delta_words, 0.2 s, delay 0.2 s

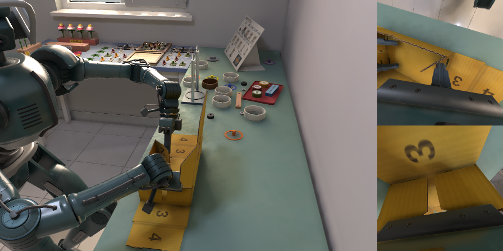R -69 636 693, 5 82 57, -99 -2 13, 70. L -77 616 861, -6 94 -33, 11 34 93, 0. Base. Camera 1415, 0 51 86, 100 0 0

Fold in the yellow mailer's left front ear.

R left 2 down 15 tipaway 1 tipleft 2 L left 30 down 7 near 28 tipleft 1 B500500500
